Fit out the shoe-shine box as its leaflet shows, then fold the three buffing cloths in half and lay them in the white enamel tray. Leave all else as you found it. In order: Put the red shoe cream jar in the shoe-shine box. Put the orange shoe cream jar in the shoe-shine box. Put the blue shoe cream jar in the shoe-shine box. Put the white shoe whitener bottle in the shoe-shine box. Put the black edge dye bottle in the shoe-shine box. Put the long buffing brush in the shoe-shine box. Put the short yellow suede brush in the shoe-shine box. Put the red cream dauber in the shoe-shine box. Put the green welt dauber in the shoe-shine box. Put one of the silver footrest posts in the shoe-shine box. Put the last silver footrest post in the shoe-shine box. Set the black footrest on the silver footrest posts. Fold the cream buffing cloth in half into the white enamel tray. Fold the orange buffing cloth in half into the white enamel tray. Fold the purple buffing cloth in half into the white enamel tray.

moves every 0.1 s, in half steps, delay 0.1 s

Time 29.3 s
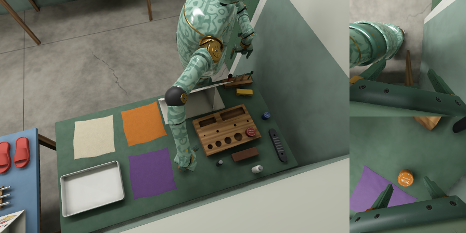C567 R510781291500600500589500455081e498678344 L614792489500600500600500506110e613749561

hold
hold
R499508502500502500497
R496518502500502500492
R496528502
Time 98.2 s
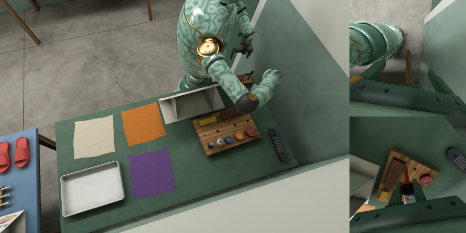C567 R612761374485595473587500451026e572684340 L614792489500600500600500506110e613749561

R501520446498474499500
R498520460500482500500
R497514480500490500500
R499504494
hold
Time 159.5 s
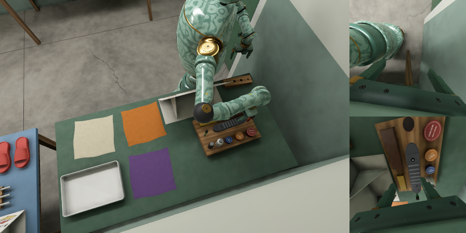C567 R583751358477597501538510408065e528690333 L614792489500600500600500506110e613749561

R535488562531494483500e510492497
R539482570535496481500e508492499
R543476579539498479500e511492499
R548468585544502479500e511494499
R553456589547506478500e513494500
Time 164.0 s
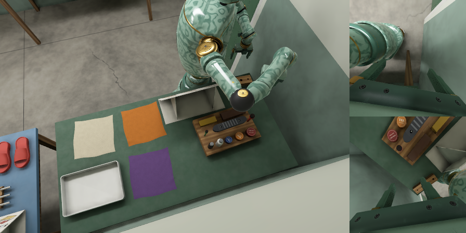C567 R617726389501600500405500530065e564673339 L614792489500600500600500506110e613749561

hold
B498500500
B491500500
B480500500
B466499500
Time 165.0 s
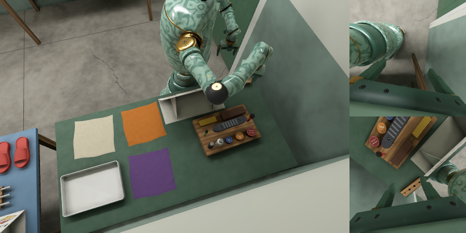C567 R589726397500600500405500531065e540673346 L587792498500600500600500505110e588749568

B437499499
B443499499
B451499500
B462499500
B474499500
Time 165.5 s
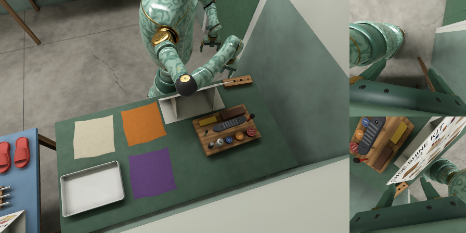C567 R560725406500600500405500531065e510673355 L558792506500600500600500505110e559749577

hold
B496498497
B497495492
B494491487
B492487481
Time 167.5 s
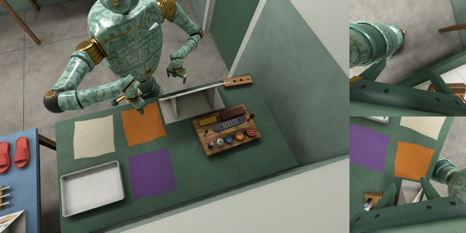C567 R445726353500600500435500576065e380673337 L496792440500600500588500453110e533749505

B472457438
B473458440
B474460442
B475463445
B477465448
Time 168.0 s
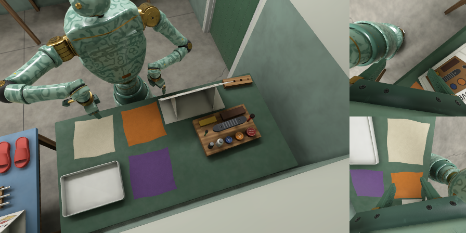C567 R395726349500600500453500588065e327673349 L463792423500600500576500435110e514749478

B479467452
B481470457
B483474462
B486477467
B489481473
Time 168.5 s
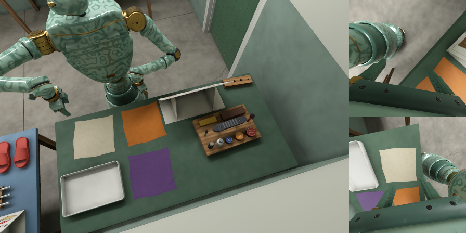C567 R359726354500600500468500595065e290673365 L438792416500600500564500423110e495749461

B491485478
B493489484
B496493490
hold
hold
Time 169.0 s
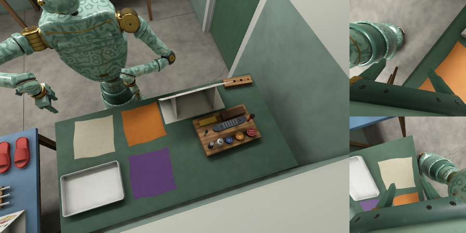C567 R345725358500600500473500596065e275673374 L428792414500600500559500420110e487749455

hold
hold
hold
hold
hold
R499514494 L491492483500500500494
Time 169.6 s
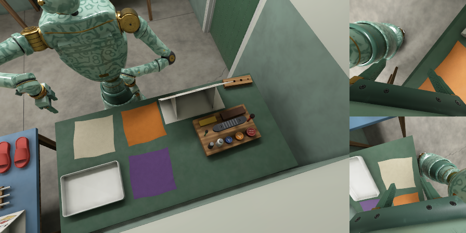C567 R345726357500600500473500596065e275673374 L428792414500600500559500420110e487749455

R499532489 L480484464500500500484
R497550480500502500500 L468478440
R498562476500504500500 L462472425500500500489
R497568475 L458470420
R497568475498502499500 L457470421500500500494e455490420
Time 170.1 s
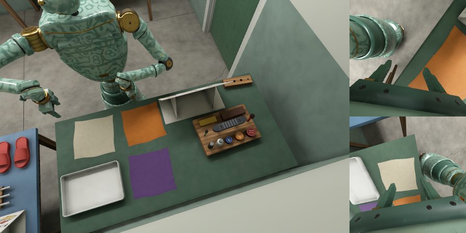C567 R345735354500600500475500597065e276678372 L423788403500600500559500420083e482749441

R497568475498502499500 L458476420499506502500
R498568473498504499497 L458484420499514502496
R498568473 L458492417499520502500
R498566473 L458496417500522500496e430500454
R498566473498502499500 L457498419499524502500e425500460
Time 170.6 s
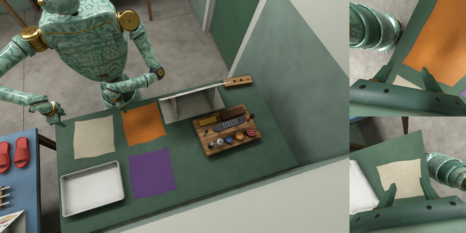C567 R344753347500600500477500597062e277689370 L412783382500600501552501415073e469746423

R500566474 L455498417497524500497e424496461
R500568474498504499500 L458500417497524500500
R498568473 L458500417497524500496
R498566473500502500500 L458500417497524500500
R500564474500502500500 L459500418497522500500
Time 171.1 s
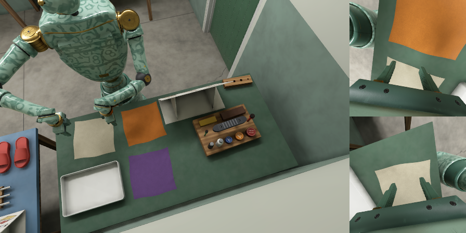C567 R344771340500600500479500598062e280698368 L401783360500600501533501406062e449744411

R500552480498502499500 L467500434497518500500
R499536484 L477498455496514502500
R500516493 L490498477
L499500492497502500497
L501500498497500500497
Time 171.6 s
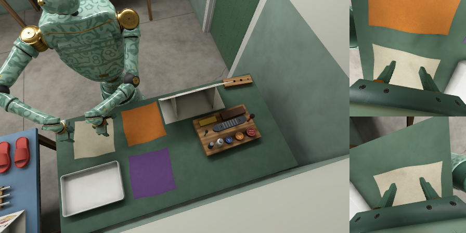C567 R344783335500600500480500598062e284705367 L394783345500600501520501402062e436735403

hold
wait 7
R499498502
hold
hold
hold
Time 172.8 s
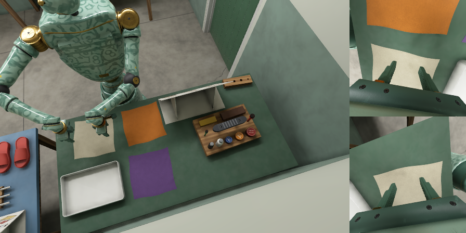C567 R343783335500600500480500598062e283704368 L394783345500600500520500402059e436735403

R502510501500502500500 L499510502
R499524502 L499524502
R499538502 L500538500
R500546500 L500546500
R500550500 L499550502
R499548502 L499548502
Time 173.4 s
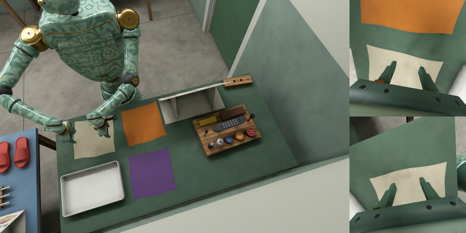C567 R343790335500600500481500598062e285708368 L394790345500600500520500402059e435737404

R499538502 L500538500
R499526502 L500526500
R502512501 L499512502
R502504501 L500504503
L502500501500500500500
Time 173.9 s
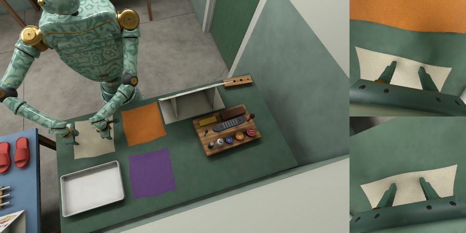C567 R343799335500600500481500598062e287713368 L394799345500600500519500402059e433738405

hold
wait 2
L499498502
R500500500 L499500502
R500502500 L499502502
R499504502 L500504500
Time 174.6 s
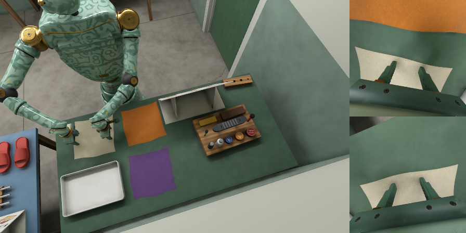C567 R343799335500600500481500598062e287713368 L394799345500600500519500402059e433738405

R499504502 L500506500
R500506500 L500506500
R500506500500500500497 L500504500
L500506500
R500506503
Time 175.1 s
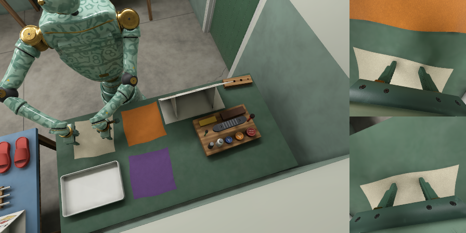C567 R343800335500600500481501598059e287714368 L394800345500600500519500402059e432738405

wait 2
R500506503502500501493 L502506501500500500493
hold
L502504501
R499504502
R499504502501500498493 L500506500501500498493
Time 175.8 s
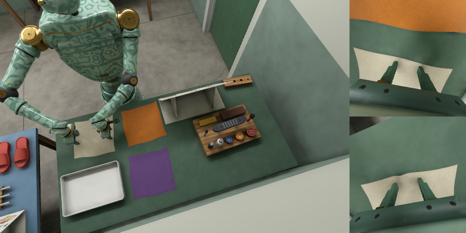C567 R343800335500600499481501598052e288714368 L394800345500600500519500402052e432738405

hold
L500504503500500500500
R500506503
R500506503502500501492 L502506501502500501492
hold
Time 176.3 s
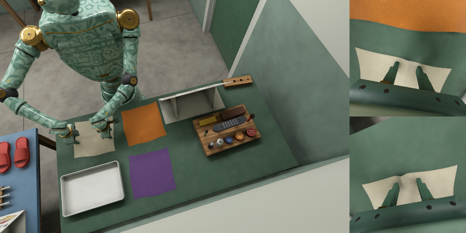C567 R343800335500600500481501598046e287714368 L394800345500600500519500402046e432738405

R499504502
hold
R499506502500500500493 L502504501500500500493
hold
hold
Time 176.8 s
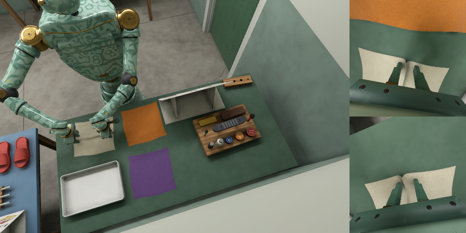C567 R343800335500600499481501598032e287714368 L394800345500600500519500402031e432738405

L502506501
R499504502501500498492 L502506501500500500493
hold
R499506502
hold
R499506502502500501493 L502506501501498498492
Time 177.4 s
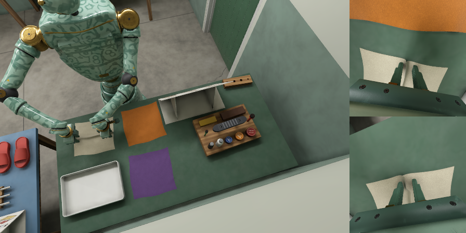C567 R343800335500600500481501598024e287714368 L394800345500600500519500402025e432738405

hold
L502506501500500500500
hold
R499506502500500500493 L502506501502500501493
hold
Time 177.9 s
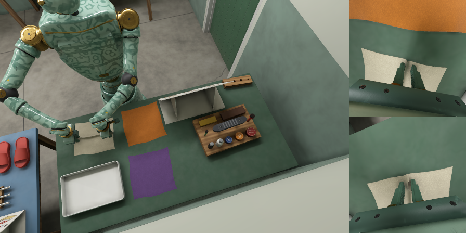C567 R343800335500600500481500598018e287714368 L394800345500600500519500402017e432738405

hold
L502504501
R498506503502500501494 L502504501500500500495
R498506503502500501494 L502506501500500500495
R498506503
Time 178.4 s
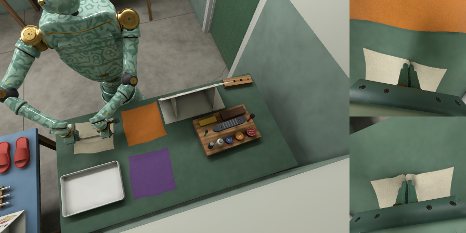C567 R344800335500600500481500598003e287714368 L393800345500600500519500402003e432738405

hold
hold
hold
L502504501
hold
hold
hold
L501506498
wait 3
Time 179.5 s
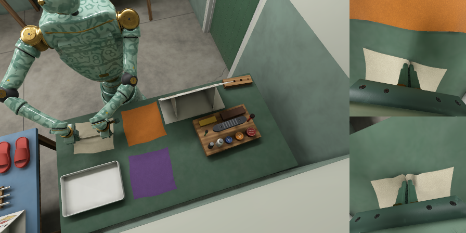C567 R344800335500600499481501598003e288714368 L393800345500600500519500402003e432738405

L502504501
R498508503
hold
R498506503
L501506498
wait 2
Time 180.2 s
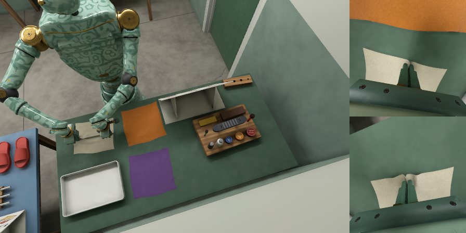C567 R344800335500600500481500598003e288714368 L393800345500600500519500402003e432738405

hold
hold
L502504501
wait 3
L501506498
hold
hold
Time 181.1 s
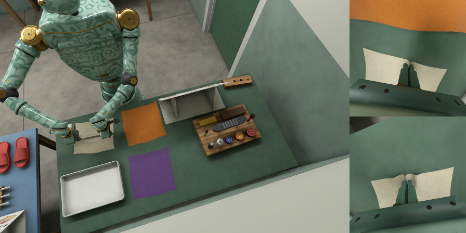C567 R344800335500600500481500598003e288714368 L393800345500600500519500402003e432738405

hold
L502504501
hold
hold
L501506498
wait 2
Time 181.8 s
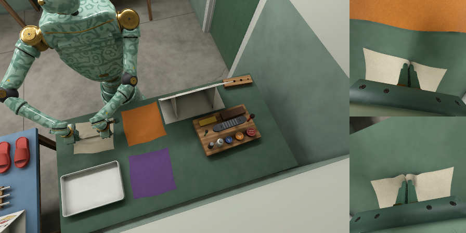C567 R344800335500600500481500598003e288714368 L393800345500600500519500402003e432738405

hold
L502504501
hold
hold
L501506498
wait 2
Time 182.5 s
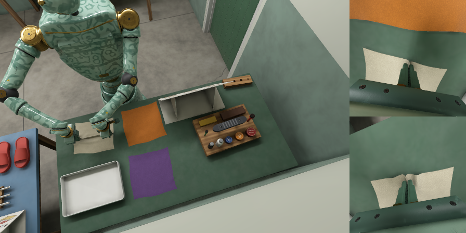C567 R344800335500600500481500598003e288714368 L393800345500600500519500402003e432738405

hold
L502504501
hold
hold
L501506498
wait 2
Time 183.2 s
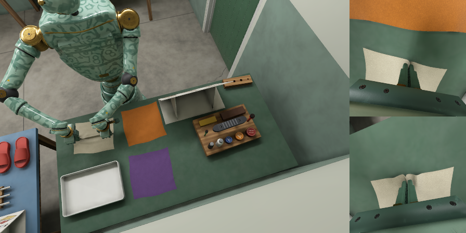C567 R344800335500600500481500598003e288714368 L393800345500600500519500402003e432738405

hold
L502504501
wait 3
R500500500500500500509
hold
hold
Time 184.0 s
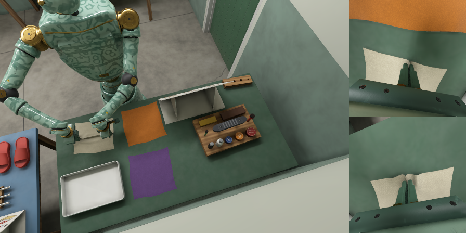C567 R344800335500600500481500598011e288714368 L393800345500600500519500402003e432738405

hold
R500500500500500500510
hold
hold
hold
R500500500500500500510
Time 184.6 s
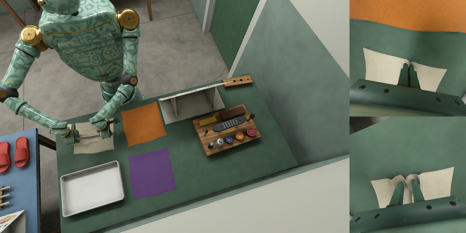C567 R344800335500600499481500598022e288714368 L393800345500600500519500402003e432738405

hold
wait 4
R499498502
R498492503
R498486503500502500512
R499484502
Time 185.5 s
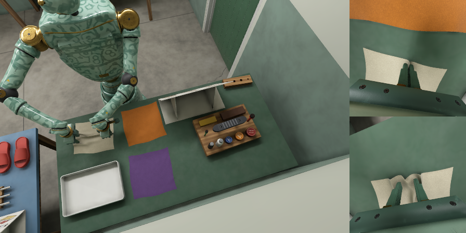C567 R343799335500600499481500598032e287713368 L393800345500600500519500402003e432738405

R500486500
hold
hold
hold
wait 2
R500502500
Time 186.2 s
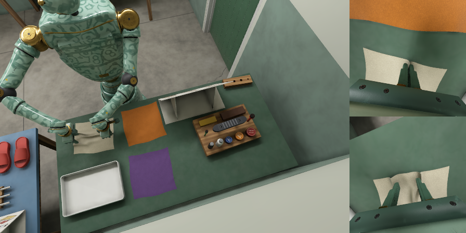C567 R343797335500600500482500598044e286712368 L393800345500600500519500402003e432738405

hold
hold
hold
R502502497500500500490
R502506494
R501510496
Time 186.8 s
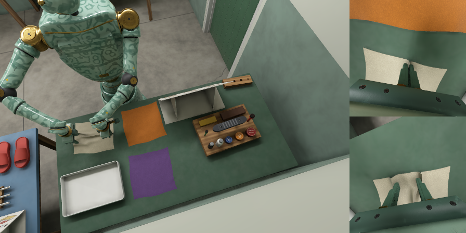C567 R343797335500600500482500598034e287712368 L393800345500600500519500402003e432738405

R501510498
R500506500
R500502500
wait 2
R500502500
R500504500
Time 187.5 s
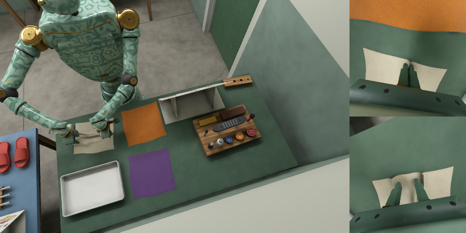C567 R344799334500600500482500598034e287713368 L393800345500600500519500402003e432738405

R500504500
R500504500
R500506500
R500506500
hold
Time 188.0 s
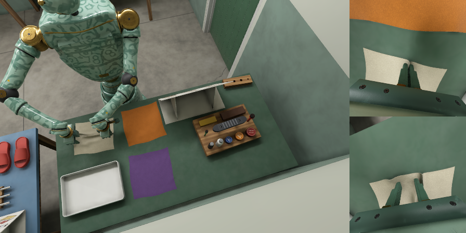C567 R344800334500600499482501598034e288714368 L393800345500600500519500402003e432738405

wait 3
R500506497
R500506493
R501504488
R501504486
R502504484
R502504484
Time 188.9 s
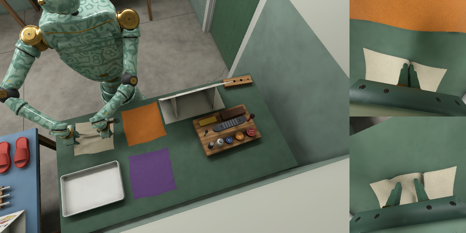C567 R344800333500600500482500598033e289714368 L393800345500600500519500402003e432738405

R504502485
R503502487
R503504487
R502504484
R502502484
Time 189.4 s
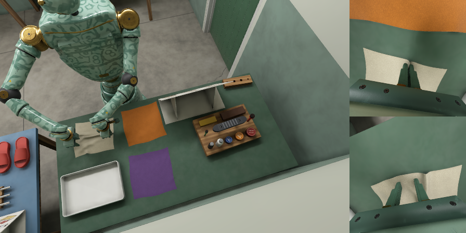C567 R344800330500600500482500598033e291714367 L393800345500600500519500402003e432738405

R504504485
R501504488
hold
R501504496
hold
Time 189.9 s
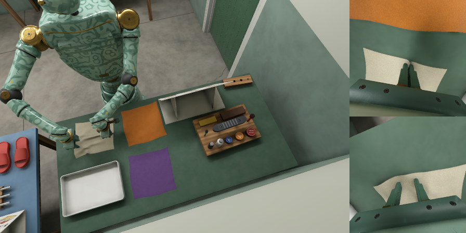C567 R345800327500600500482500598033e292715366 L393800345500600500519500402003e432738405

hold
R501488498
R500476500500500500509
R498472509
R497476518
R496486522
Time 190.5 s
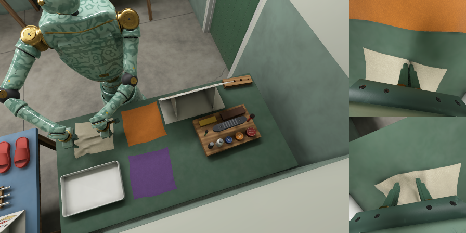C567 R345795328500600500482500598042e291713366 L393800345500600500519500402003e432738405

R497494518
R499498512
hold
hold
hold
R500512510501496498500
